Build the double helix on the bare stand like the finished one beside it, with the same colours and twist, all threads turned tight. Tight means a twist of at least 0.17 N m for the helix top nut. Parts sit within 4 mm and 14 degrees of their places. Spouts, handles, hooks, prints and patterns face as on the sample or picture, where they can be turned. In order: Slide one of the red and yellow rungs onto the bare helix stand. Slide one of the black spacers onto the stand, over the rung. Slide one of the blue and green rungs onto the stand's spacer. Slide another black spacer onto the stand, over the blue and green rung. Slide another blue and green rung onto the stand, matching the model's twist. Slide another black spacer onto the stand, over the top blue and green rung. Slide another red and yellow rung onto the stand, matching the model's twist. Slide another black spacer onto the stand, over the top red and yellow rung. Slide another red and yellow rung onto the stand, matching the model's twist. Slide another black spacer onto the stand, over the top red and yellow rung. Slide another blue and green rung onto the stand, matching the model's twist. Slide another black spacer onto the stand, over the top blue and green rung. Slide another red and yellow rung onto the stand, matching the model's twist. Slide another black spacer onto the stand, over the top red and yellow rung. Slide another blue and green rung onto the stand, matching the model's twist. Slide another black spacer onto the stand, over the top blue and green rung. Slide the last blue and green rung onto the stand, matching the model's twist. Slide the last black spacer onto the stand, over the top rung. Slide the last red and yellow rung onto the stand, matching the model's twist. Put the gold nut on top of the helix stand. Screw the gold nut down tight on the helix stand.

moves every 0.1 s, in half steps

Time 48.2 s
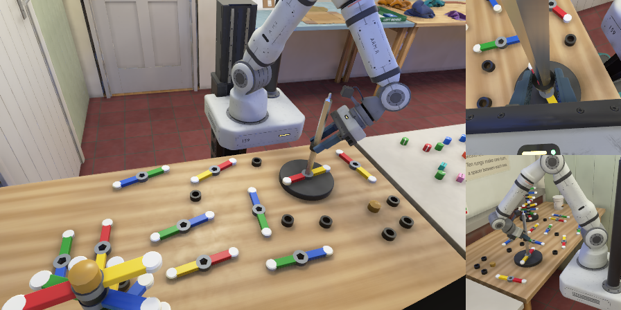C539 R565626416429571497497501600031e559520463

R500612500
R500588500
R500560500
R500532500
R500514500500500498510
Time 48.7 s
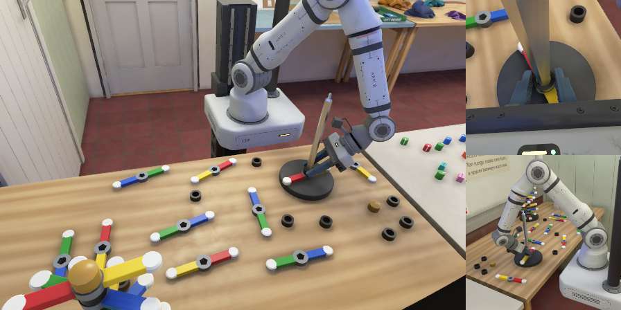C539 R565646415430571497497501600031e569529453

R500504500500500500508
hold
hold
hold
hold
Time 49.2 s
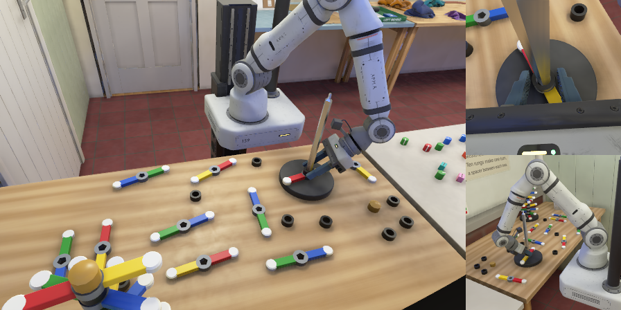C539 R565647415430571497497501600039e569529453

hold
R520478501500500500508
R542456499
R559434489500500498500
R560426470500502498500
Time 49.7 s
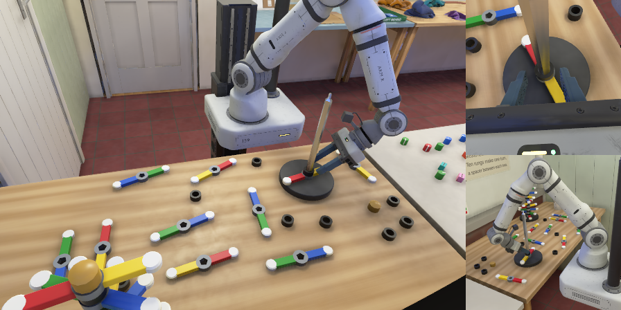C539 R572639415430571497497501600047e569527456

R535436440501504496500
R499456415501504496500
R457480405501502496500
R432496411499500496500
R412506427
